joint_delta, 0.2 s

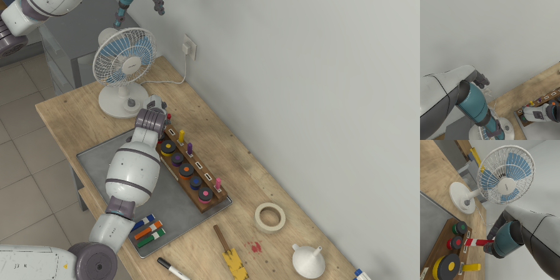R joints 60 23 -48 82 54 -49 -43, 866 0 177, 56 0 -83, 27 95 18, 2, tips 23 42 154, 24 73 155, 9 56 79. L joints 91 15 -35 79 37 -110 32, 817 92 581, 0 0 -100, -100 0 0, 119, tips 21 14 152, 30 -130 154, 6 -130 154. Torso joints 562. Base. Camera 283 -814 1371, 44 43 -79, 79 -60 12

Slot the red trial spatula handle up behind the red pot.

R523492464448562543320498t501509498i501492498m500500500 B500500500
